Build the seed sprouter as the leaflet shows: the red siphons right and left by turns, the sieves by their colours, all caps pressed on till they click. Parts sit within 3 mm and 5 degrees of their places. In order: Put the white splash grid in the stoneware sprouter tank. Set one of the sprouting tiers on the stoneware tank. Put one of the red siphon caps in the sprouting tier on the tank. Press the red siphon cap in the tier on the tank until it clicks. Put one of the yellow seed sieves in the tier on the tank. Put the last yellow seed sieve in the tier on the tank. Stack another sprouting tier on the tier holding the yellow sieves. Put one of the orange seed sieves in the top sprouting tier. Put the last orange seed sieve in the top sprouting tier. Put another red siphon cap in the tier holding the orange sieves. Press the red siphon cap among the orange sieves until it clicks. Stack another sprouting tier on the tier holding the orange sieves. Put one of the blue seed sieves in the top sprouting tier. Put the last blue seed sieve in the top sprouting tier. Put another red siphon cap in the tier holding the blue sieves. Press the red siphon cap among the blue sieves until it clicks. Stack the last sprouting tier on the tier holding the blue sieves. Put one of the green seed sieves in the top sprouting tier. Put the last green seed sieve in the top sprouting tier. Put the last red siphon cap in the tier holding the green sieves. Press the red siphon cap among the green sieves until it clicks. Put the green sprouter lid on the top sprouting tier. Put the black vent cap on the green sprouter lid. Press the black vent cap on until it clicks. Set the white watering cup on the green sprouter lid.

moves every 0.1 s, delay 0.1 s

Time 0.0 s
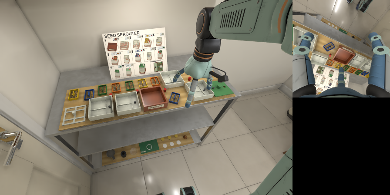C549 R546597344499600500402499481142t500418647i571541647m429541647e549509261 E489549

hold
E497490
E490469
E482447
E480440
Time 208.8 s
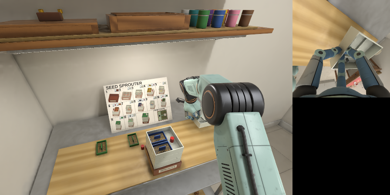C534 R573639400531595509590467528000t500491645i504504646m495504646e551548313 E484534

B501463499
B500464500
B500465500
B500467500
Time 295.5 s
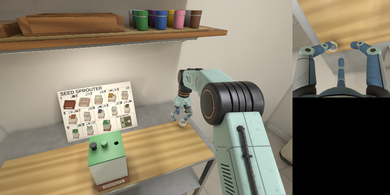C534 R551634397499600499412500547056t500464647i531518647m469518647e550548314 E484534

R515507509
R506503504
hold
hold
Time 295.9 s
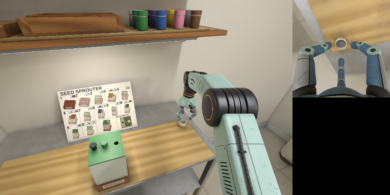C534 R559637402500600500412500547056t500464647i531518647m469518647e553554318 E484534

hold
hold
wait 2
R500504501500501500500
R501510502
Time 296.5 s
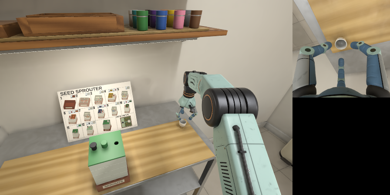C534 R559637402500600500412500547056t500464647i531518647m469518647e553554318 E484534

R501518502
R500523502
R500521502
R500517501
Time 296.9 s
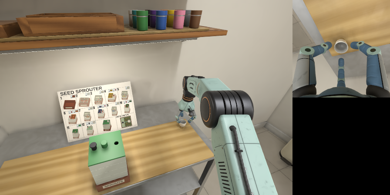C534 R559645403500600500412500548056t500464647i531518647m469518647e553557320 E484534

R500513500
R500509499
hold
R500501500
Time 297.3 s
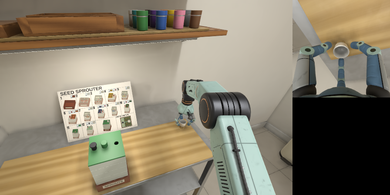C534 R559650403500600500412500548056t500464647i531518647m469518647e553559321 E484534

hold
Rt500505500i496497500m504497500
hold
Rt500505500i496498500m504498500
Rt500505500i495498500m505498500
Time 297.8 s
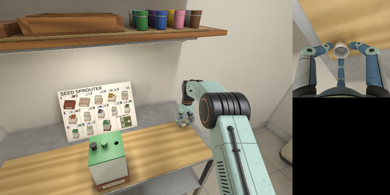C534 R559651403500600500412500548049t500467647i529516647m471516647e553559321 E484534

Rt500505500i495498500m505498500
Rt500505500i496497500m504497500
Rt500503500i496497500m502499500
Rt500503498i496498498m504497498
Rt500506497i492496496m509495496
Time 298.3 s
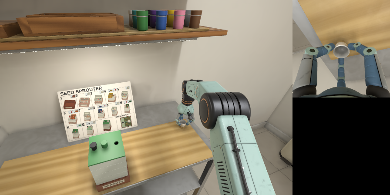C534 R559650403500600500412500548040t500473647i524514647m475514647e553559321 E484534

Rt500509496i489494495m512493495
hold
Rm511494496
R500498500
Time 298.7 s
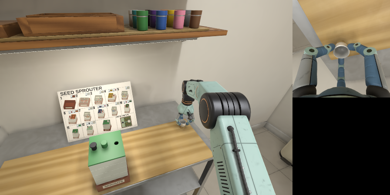C534 R559651403500600500412500548038t500474646i523514646m476513646e553559321 E484534

R500493500
R500488500
R500485500
R500480500
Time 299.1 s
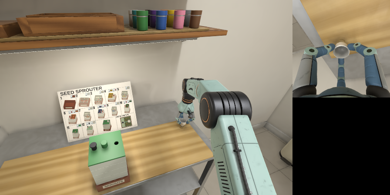C534 R559647403500600500412500548038t500474646i523514646m476514646e553558320 E484534

R500474500
R500474500
R500481500
R500490500
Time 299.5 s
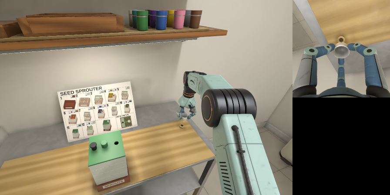C534 R559637403500600500412500548038t500474646i523514646m476514646e553555318 E484534

R500496500
hold
hold
R496498497
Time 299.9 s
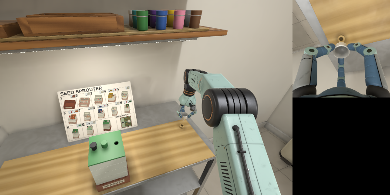C534 R559635403500600500412500548038t500474646i523514646m476514646e553554318 E484534

R490495492
R480490484500498500500
R471486478500497500500
R464482473500497500500
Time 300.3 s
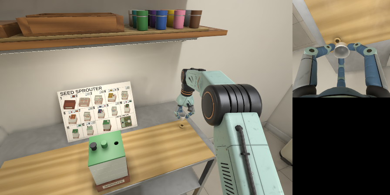C534 R552632398500600500411500547038t500474646i523514646m476514646e551550315 E484534

R461481470500497500500
R460480469500496500500
R460480469500496500500
R460480469500496500500
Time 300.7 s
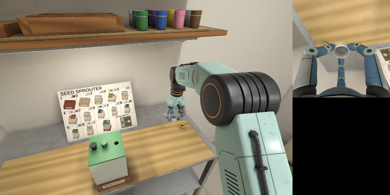C534 R536624385500600501409500542038t500474646i523514646m476514646e544537303 E484534

R460481470499496500500
R460481470499496501500
R460481470499497501500
R460480469500497500500
